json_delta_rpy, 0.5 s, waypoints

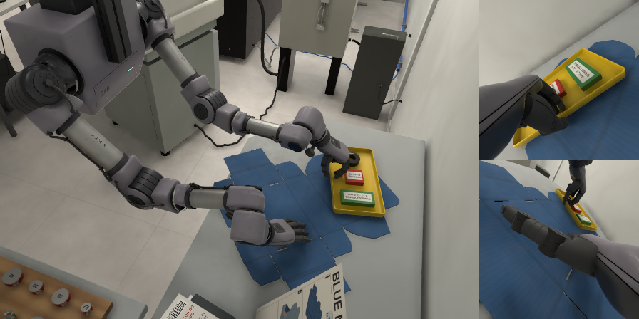R 609 -152 801, 0 0 -100, 53 85 0, 96, tips 120 30 46, 30 139 102, 5 153 102, -20 140 102, -44 121 86. L 707 160 825, 0 0 -100, -96 -27 0, 14, tips 15 -33 125, 22 -62 125, 5 -62 125, -11 -40 66, -27 -38 60. Base. Camera 719 -696 1695, -25 66 -71, 93 37 1

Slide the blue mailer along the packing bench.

{"right": {"position": {"x": -1.2, "y": -0.7, "z": -0.4}, "rotation": {"roll": -0.1, "pitch": 0.0, "yaw": -0.3}, "thumb": {"thumb_x": 0.0, "thumb_y": 0.0, "thumb_z": -0.1}, "index": {"index_x": -0.1, "index_y": 0.0, "index_z": 0.0}, "middle": {"middle_x": 0.0, "middle_y": -0.3, "middle_z": 0.2}, "ring": {"ring_x": -0.2, "ring_y": 0.1, "ring_z": -0.1}, "little": {"little_x": -0.2, "little_y": -0.2, "little_z": -0.4}}, "left": {"position": {"x": -0.7, "y": -0.9, "z": 0.0}, "grip": 0.00, "thumb": {"thumb_x": 0.0, "thumb_y": -8.1, "thumb_z": 0.0}, "index": {"index_x": -1.4, "index_y": 10.6, "index_z": 0.1}, "middle": {"middle_x": 0.0, "middle_y": 9.7, "middle_z": 0.1}, "ring": {"ring_x": 0.0, "ring_y": 0.0, "ring_z": 0.1}, "little": {"little_x": 0.3, "little_y": -0.1, "little_z": -0.1}}, "base": {"forward": 0.4, "left": 0.0, "turn_left": 0.0}}
